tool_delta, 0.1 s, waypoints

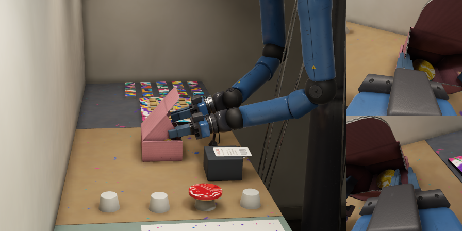R 7 616 1978, -95 29 -5, -4 3 100, 22. L -1 621 1802, -97 21 -11, -12 -3 99, 2. Base. Camera 717, 0 30 96, 100 0 0

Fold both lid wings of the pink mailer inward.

R510516473503480490500 L497499501501498500498 B499500500
